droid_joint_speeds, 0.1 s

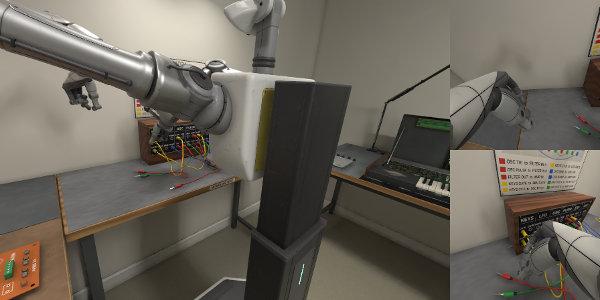R joints 106 14 -93 99 -123 88 -14, 552 147 166, 36 39 -85, 73 -68 0, 5, tips 17 35 123, 18 66 124, 7 46 80, -11 44 71. L joints 136 108 -122 123 -98 64 -106, 499 377 335, 12 -23 -97, -89 -47 0, 5, tips 17 -35 122, 18 -66 124, 7 -47 80, -11 -43 71. Torso joints 749. Base. Camera -346 495 451, 70 -64 -32, -65 -75 6

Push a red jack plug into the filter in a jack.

[-0.11, -0.10, -0.10, -0.07, -0.12, -0.04, 0.07, 0.95, 0.000, 0.000, 0.000, 0.000, 0.000, 0.000, 0.000, 0.000, 0.000, 0.000, 0.000, 0.000, 0.00, 0.00, 0.00, -0.01, 0.00, -0.01, -0.01, 0.95, 0.000, 0.000, 0.000, 0.000, 0.000, 0.000, 0.000, 0.000, 0.000, 0.000, 0.000, 0.000, -0.001, 0.000, 0.000, 0.00]
